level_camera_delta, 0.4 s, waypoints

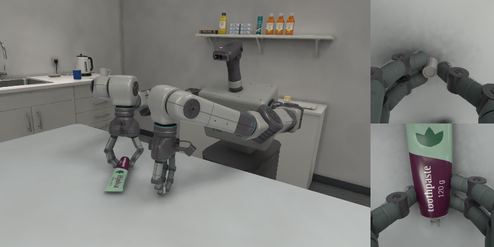R -180 365 772, 0 99 -14, -100 0 1, 28, tips 0 -22 144, 12 24 146, -12 23 145. L -49 370 640, -3 100 -4, -30 -5 -95, 8, tips 0 13 145, 12 -12 146, -12 -12 146. Camera 395, 1 28 96, 100 -4 0

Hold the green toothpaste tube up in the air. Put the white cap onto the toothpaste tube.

R515460500485531504485t500528487i500472489m500477491 L510450510506488507492t500494498i500504499m500505498
